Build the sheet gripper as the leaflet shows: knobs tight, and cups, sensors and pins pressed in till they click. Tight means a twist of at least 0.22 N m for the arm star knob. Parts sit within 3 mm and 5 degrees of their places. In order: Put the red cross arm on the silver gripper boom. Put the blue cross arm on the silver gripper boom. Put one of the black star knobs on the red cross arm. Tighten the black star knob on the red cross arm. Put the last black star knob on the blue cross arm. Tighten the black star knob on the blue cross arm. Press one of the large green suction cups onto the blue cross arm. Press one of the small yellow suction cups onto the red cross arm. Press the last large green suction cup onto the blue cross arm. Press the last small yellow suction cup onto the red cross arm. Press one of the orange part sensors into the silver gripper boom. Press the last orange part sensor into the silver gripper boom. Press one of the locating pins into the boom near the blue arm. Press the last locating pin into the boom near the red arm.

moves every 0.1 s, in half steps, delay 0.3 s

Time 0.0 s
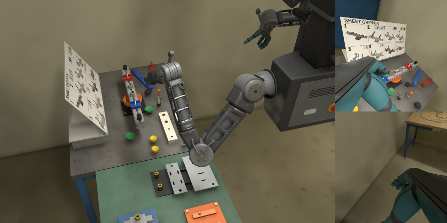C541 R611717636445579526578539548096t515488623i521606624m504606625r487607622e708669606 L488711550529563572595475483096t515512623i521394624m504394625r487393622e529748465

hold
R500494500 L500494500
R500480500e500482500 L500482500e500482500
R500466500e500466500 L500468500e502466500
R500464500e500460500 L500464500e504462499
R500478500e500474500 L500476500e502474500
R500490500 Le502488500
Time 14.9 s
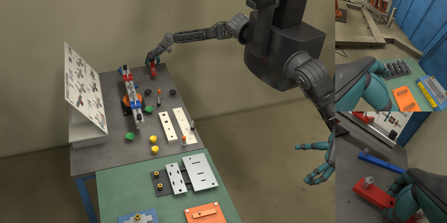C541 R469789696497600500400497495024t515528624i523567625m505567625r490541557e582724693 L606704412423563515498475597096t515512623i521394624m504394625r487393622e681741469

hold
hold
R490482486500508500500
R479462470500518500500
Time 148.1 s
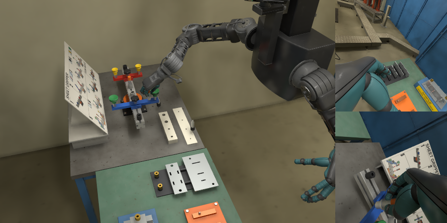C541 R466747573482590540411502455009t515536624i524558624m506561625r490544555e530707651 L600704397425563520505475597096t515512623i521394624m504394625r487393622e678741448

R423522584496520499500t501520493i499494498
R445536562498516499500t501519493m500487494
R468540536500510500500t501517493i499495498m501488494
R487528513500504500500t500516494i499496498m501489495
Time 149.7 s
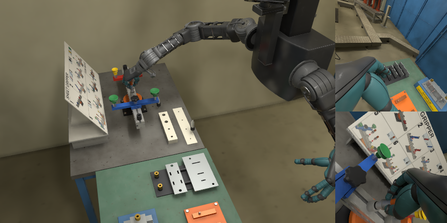C541 R445758597492593536403501476010t514535624i523558624m506561625r490544555e533707655 L600704397425563520505475597096t515512623i521394624m504394625r487393622e678741448

hold
R500512500
R500524500
R502526500
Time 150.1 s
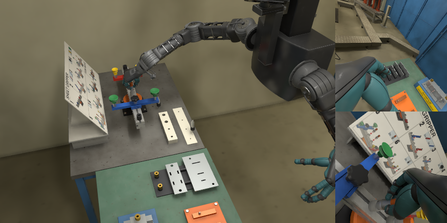C541 R445759597492593536403501476009t514535624i523558624m506561625r490544555e533707655 L600704397425563520505475597096t515512623i521394624m504394625r487393622e678741448

R502520500
hold
R502510501500500500500t501518493i499496498m500489495
Rt502523491i499494498m500487494
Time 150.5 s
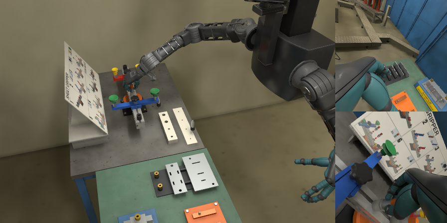C541 R445763597491593536403500476009t514535624i523558624m506561624r490544555e533709655 L600704397425563520505475597096t515512623i521394624m504394625r487393622e678741448

R502510501t502525490i499493498
Rt502527489i499492497m499485493
R502504500
R500498500t502525489i498493497
Rt502523490i498494498m500486493
R498498500t502521491i499495498
Rt501514495i500498499m500490495
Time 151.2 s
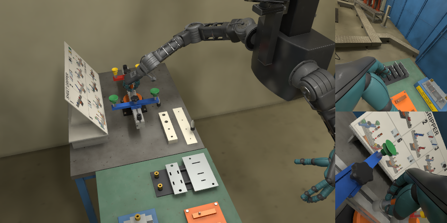C541 R445763597491593536403500476008t514536624i524557624m506561625r490544555e533709655 L600704397425563520505475597096t515512623i521394624m504394625r487393622e678741448

R500498500t500513496m499490496
Rt500510497i499499500m499493497
Rt500504499i500499500m500497499
Rt500499500i500501500m501501500
Rt500497500i500503500m501503500
Rt500495500i500505500m501505500
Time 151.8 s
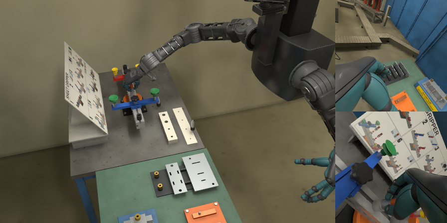C541 R445762597491593536403500476011t515534624i524558624m506562625r490544555e533709655 L600704397425563520505475597096t515512623i521394624m504394625r487393622e678741448

Rt500492500i500509501m500507500r500498504
Ri500506501m499504500r500497506
Ri500504501r500498507
Rt500499500r500499506
Rr500499504
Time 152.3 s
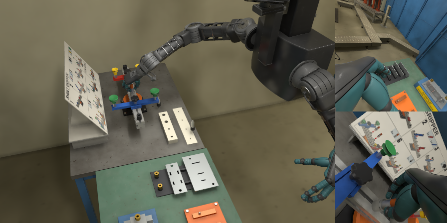C541 R445762597491593536403500476024t515528624i524566625m507568625r490542558e533709655 L600704397425563520505475597096t515512623i521394624m504394625r487393622e678741448

Rr500500503
hold
Rr500500501
R500496500t500495500i500505500m500505500
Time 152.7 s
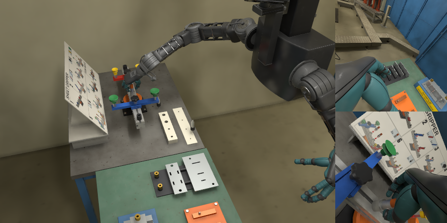C541 R445762597491593536403500476028t515525624i524568625m506569625r490540565e533709655 L600704397425563520505475597096t515512623i521394624m504394625r487393622e678741448

R501478498e497486503
R504456493
R518440481496502499500i500502500
R537436466493502497500
R564452448491502498500
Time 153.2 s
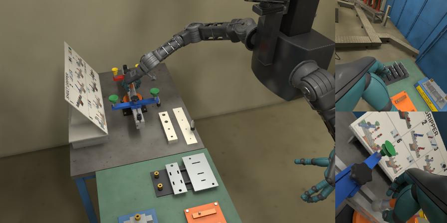C541 R445759596491593536403500476036t515521624i524572625m506573625r490540566e533706655 L600704397425563520505475597096t515512623i521394624m504394625r487393622e678741448

R583470433489502498500
R596486426487504497500
R597492426487504497500
R599500425487504497500e495512489
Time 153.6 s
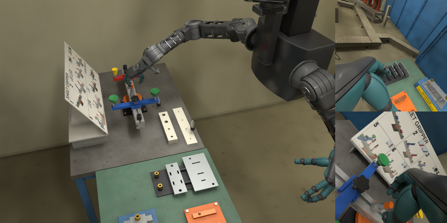C541 R455748588492595531403500477038t515521624i524573625m506574625r490540566e533705656 L600704397425563520505475597096t515512623i521394624m504394625r487393622e678741448

R600510429486504495500e494514485
R602524437485504495500
R604538446485504495500
R606550452485504495500
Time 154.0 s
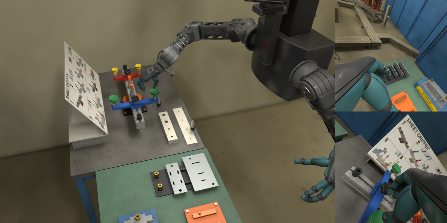C541 R476747573494597522402499480038t515521624i524573625m506574625r490540566e533707654 L600704397425563520505475597096t515512623i521394624m504394625r487393622e678741448

R603556457486504495500
R603558459487504497500
R602558461487504497500
R600558462489504496500e509546479
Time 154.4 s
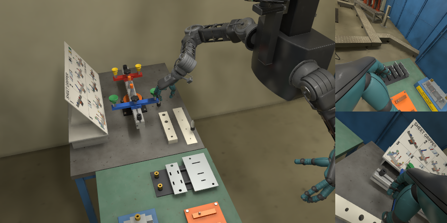C541 R498755562498599511402500482038t515521624i524573625m506574625r490540566e534715652 L600704397425563520505475597096t515512623i521394624m504394625r487393622e678741448

R591554466491502498500
R572544473493502497500
R551532482496502499500
R526518490
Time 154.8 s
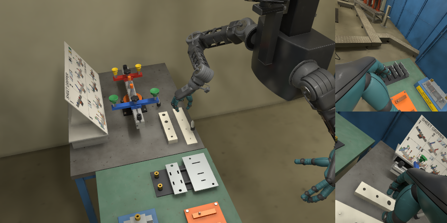C541 R519767554500600503401500485038t515521624i524573625m506574625r490540566e537725648 L600704397425563520505475597096t515512623i521394624m504394625r487393622e678741448

hold
hold
hold
R498522500
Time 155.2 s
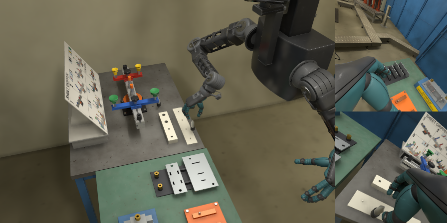C541 R528773550500600500401500486038t515521624i524573625m506574625r490540566e538729645 L600704397425563520505475597096t515512623i521394624m504394625r487393622e678741448

R498544500
R500556500
R500554502
R500550500e507506503
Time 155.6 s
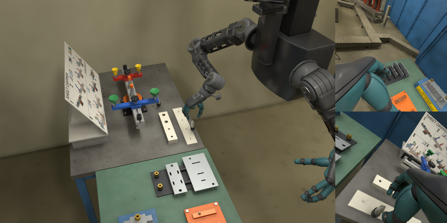C541 R527776550500600500401500486038t515521624i524573625m506574625r490540566e539730645 L600704397425563520505475597096t515512623i521394624m504394625r487393622e678741448

R500542500
R500524500
hold
hold
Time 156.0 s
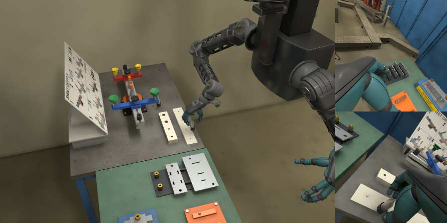C541 R528787550500600500401500486038t515521624i524573625m506574625r490540566e541732645 L600704397425563520505475597096t515512623i521394624m504394625r487393622e678741448

hold
R500500500
hold
Rt500512500i500488500m500488500
hold
Rt500511500i499487500m500488500
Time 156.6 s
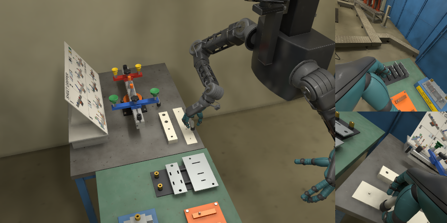C541 R528789550500600500401500486038t515521624i524573625m506574625r490540566e542732645 L600704397425563520505475597096t515512623i521394624m504394625r487393622e678741448

Rt500503500
Rt500502500i500497500m500496500
Rt501510497i499495498m500496498r500500499
Rt503521492i498491496m500492495r500500497
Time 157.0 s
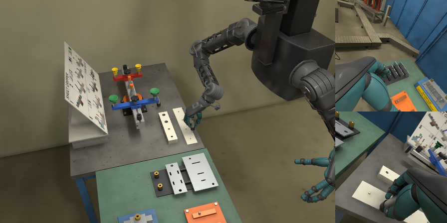C541 R528789550500600500401500486013t515532624i524560626m506561626r490540566e542732645 L600704397425563520505475597096t515512623i521394624m504394625r487393622e678741448

Rt503524490i498489495m499490494
Rt502520492i498490496m499490495r500500497
Rt502521492i498487496m499488495r500500497
Rt502521492m500487495r500500497
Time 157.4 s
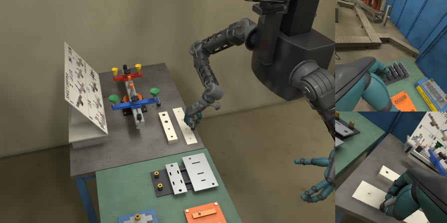C541 R528789550500600500401500486009t515535623i523558625m506560625r490540564e542732645 L600704397425563520505475597096t515512623i521394624m504394625r487393622e678741448

Ri498487495m500488495r500500497
Rt501519492i498489495m500489495r500500497
Rt501516494i498491496m500491496
Rt501514495i498492497m500492496r500501498
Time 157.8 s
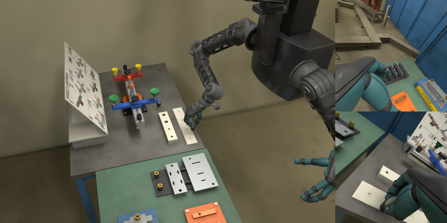C541 R528789550500600500401500486009t515535623i524558625m506559625r490540560e542732645 L600704397425563520505475597096t515512623i521394624m504394625r487393622e678741448

Rt501513496i499493498m500492497
R498490500r500501499
R496472499m500493497r500501499
R485456499
R469444499t500513496i498494498r499501499
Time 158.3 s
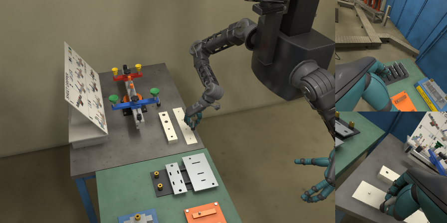C541 R528789550500600500401500486009t515534624i524557625m506559625r490541557e541732646 L600704397425563520505475597096t515512623i521394624m504394625r487393622e678741448

R459446499t501514495m500492496r499501499
R459456499t501515495i498493497
R471474501
R488488501t501516495m500491496
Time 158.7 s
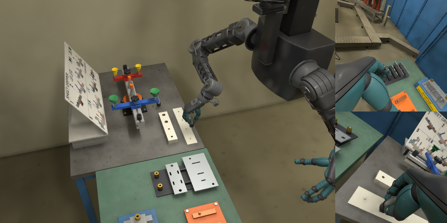C541 R523779550500600500401500486010t515534624i524557625m506559625r490542556e539729646 L600704397425563520505475597096t515512623i521394624m504394625r487393622e678741448

Rt501517494i498492497
Rt501519493m499490495
hold
R488490501t501518493
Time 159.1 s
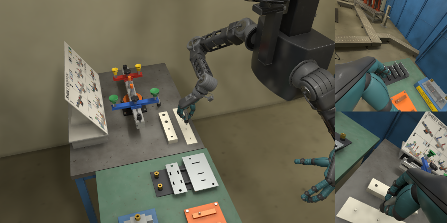C541 R519775550500600500401500486009t515534624i524557625m506559625r489543556e538727646 L600704397425563520505475597096t515512623i521394624m504394625r487393622e678741448

R469476501t501519493i499491496
R443460501e480472503
R416448499e475464500
R397440498e474464494
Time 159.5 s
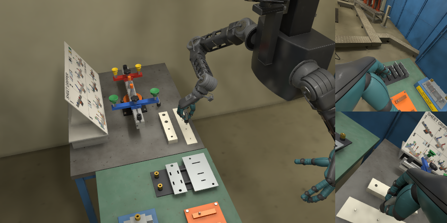C541 R517774550500600500401500486009t515534623i523558625m505559625r489543556e537726646 L600704397425563520505475597096t515512623i521394624m504394625r487393622e678741448

R386436494t502520493i498491497m500489495e472468486
R379440492e470472478
R373448493e471474474
R373458495t501519493
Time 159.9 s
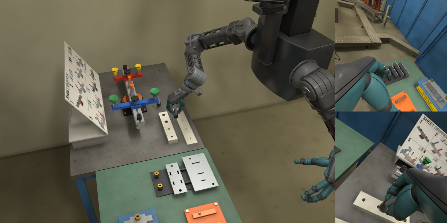C541 R499763550500600500401500486009t515535624i524557624m505559625r489543556e532719645 L600704397425563520505475597096t515512623i521394624m504394625r487393622e678741448

R374468499500500502500t501517494m500490495
R391476499t501516494i498492497
R416486501
R447494500t501515495m500491496
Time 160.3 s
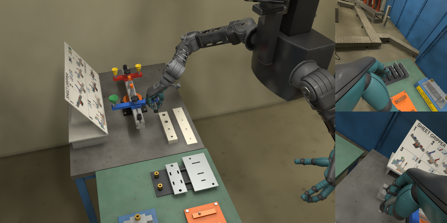C541 R473753548501600500401501486008t515535624i524557625m505559625r489543556e526714638 L600704397425563520505475597096t515512623i521394624m504394625r487393622e678741448

hold
R496500499i498493498
hold
Rt501515495
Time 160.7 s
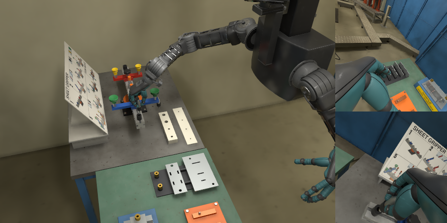C541 R458751548500600501401501486009t515534624i524557625m506560625r489543556e523713633 L600704397425563520505475597096t515512623i521394624m504394625r487393622e678741448

R500506500500500502500
R500518500499500504500t500513495i499494497m500492496
R502524500499500504500
R502518500t500512496i499494498
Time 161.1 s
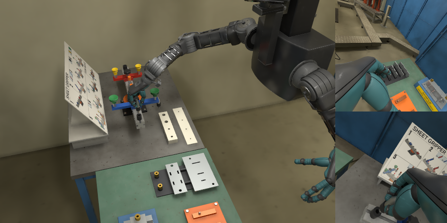C541 R458751548500600501401500486009t515534624i524557625m506560625r489543556e524714634 L600704397425563520505475597096t515512623i521394624m504394625r487393622e678741448

R500512498t501517494i498493497m500490495
R498512499t502523491i498490496m500488494
R500510500
hold
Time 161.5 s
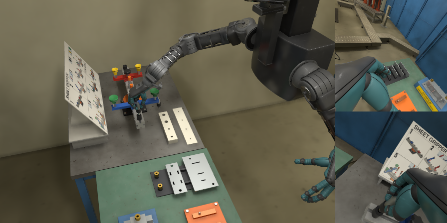C541 R458755548498600500401498486009t514534624i524557625m506560625r489543556e525715634 L600704397425563520505475597096t515512623i521394624m504394625r487393622e678741448

R500500500
hold
Rt502521492i497491497
R500506500t502519493i497492497m499489495
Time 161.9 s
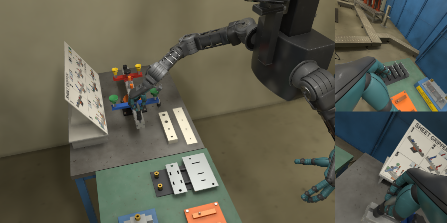C541 R458757548498600500401498486009t514534623i524557625m507560625r489543556e525716634 L600704397425563520505475597096t515512623i521394624m504394625r487393622e678741448

R500518500i498492497e500500502
R502528500t502518494
R504528501
R504528501t502517494i498493497m499490495
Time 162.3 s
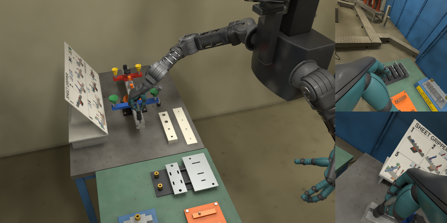C541 R458757548498600500401498486009t515534623i523557625m507560625r489543556e525716634 L600704397425563520505475597096t515512623i521394624m504394625r487393622e678741448

R507532503i498493498
R509532502t502520493
Rt503523491i498491497m499489495
Rt503525490i498490496m499488495
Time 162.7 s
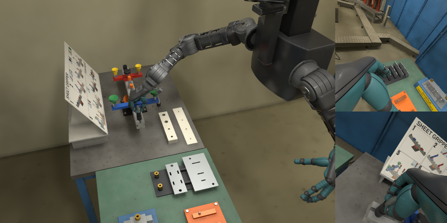C541 R457760548497600500401497486009t515534624i524556624m507559624r489543556e525717634 L600704397425563520505475597096t515512623i521394624m504394625r487393622e678741448

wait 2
R506514501
R504506501
R502498500t503523491i498491496
R502492500t503522492m499489496
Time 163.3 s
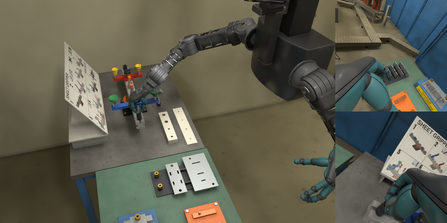C541 R458761548497600500401497486009t514534623i524556625m506559624r489543556e525717634 L600704397425563520505475597096t515512623i521394624m504394625r487393622e678741448

Rt503521492
R500492498t503520493i498491497
Rt502518493i498491497m500489495
Rt502517494i498492497
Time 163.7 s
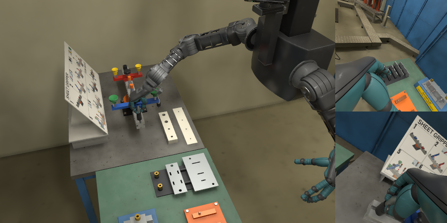C541 R458761548498600500401498486009t515535624i524557625m505560625r489543556e525717634 L600704397425563520505475597096t515512623i521394624m504394625r487393622e678741448

R500494498t502513496i499494498m500492497
Rt500504499i500498499m500497499
Rt500499500i500501500m500501500
R500496500t500497500i500504500m500503500
Rt500496499i500505500m499505499
Rt501492500i500510500m500508500r500498504
Rt501494500i500508500m500505500r500499505
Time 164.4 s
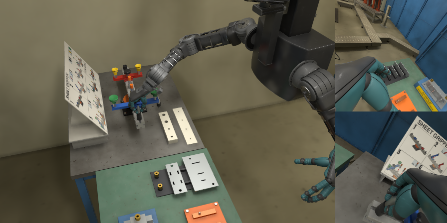C541 R458760548498600500401498486012t514532624i524558625m506561625r489543556e525717634 L600704397425563520505475597096t515512623i521394624m504394625r487393622e678741448

Rm501503500r501499505
R500502500r501499506
hold
Rr500499504
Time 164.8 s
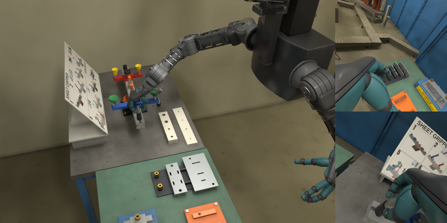C541 R458760548498600500401498486027t515526624i524568625m506568625r489542560e525716634 L600704397425563520505475597096t515512623i521394624m504394625r487393622e678741448

hold
hold
R500478502t500495500i500505500m500505500
R500456510
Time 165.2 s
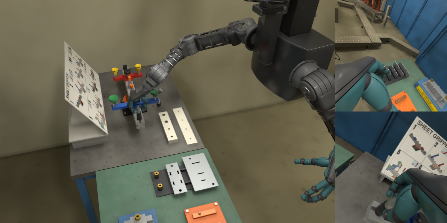C541 R458760548498600500401498486028t515525624i524568625m506569625r490540566e525717634 L600704397425563520505475597096t515512623i521394624m504394625r487393622e678741448

R501442539500502500500
R506448570500504498500
R521460598500508498500e530466583
R537476613500510498500e543462597
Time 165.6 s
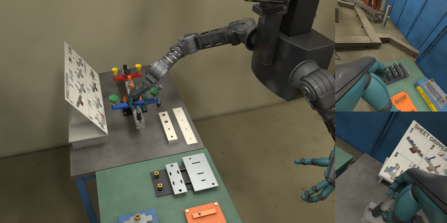C541 R458753551498600500401498486037t515521624i524573625m506573625r490540566e525714637 L600704396425563520505475597096t515512623i521394624m504394625r487393622e678741448

R548484616500512498500
R555492612500514498500
R554504606501514498500
R548520600501512496500
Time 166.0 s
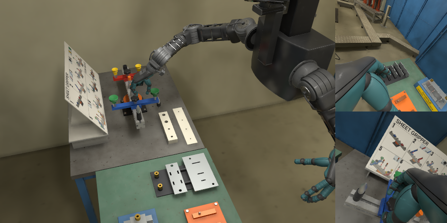C541 R464746573498600500400498493038t515520624i524573625m506574625r490540566e534707656 L600704397425563520505475597096t515512623i521394624m504394625r487393622e678741448

R543552586499512496500
R540582573500512498500
R536600555500508498500
R529600543500504498500
